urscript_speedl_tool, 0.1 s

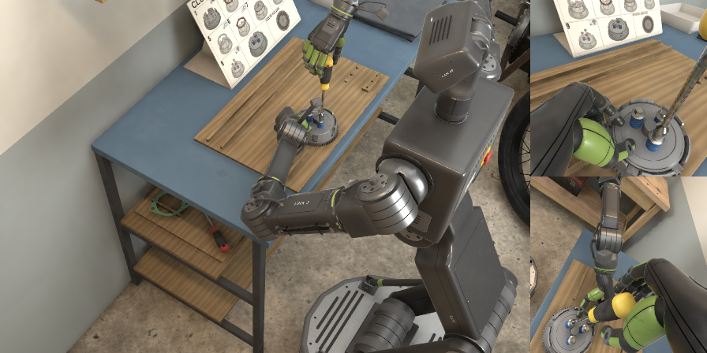R 176 1159 1309, -1 100 1, -67 0 -75, 48, tips 15 15 124, 21 78 126, 4 78 125, -13 79 121, -28 81 109. L 129 1377 1306, 51 76 40, 61 1 -79, 10, tips 19 -28 124, 17 -63 125, 7 -44 73, -10 -41 65, -21 -39 59. Base. Camera 1434, 1 78 63, 100 -1 0

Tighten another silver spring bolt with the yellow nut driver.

speedl(in_tool([-0.006, 0.007, 0.000, -0.01, 0.02, 0.53]), a=5) # right
rq_move(178) # right
set_thumb([0.000, 0.060, 0.000]) # right
set_index([0.000, -0.060, 0.000]) # right
set_middle([0.000, -0.060, 0.000]) # right
set_ring([0.000, -0.061, 0.000]) # right
set_little([0.000, -0.056, 0.000]) # right
speedl(in_tool([-0.004, -0.005, 0.000, 0.00, 0.00, 0.00]), a=5) # left
rq_move(221) # left
set_thumb([0.000, 0.000, 0.000]) # left
set_index([0.000, 0.000, 0.000]) # left
set_middle([0.000, 0.000, 0.000]) # left
set_ring([0.000, 0.000, 0.000]) # left
set_little([0.000, 0.000, 0.000]) # left
set_base([0.000, 0.000, 0.00])
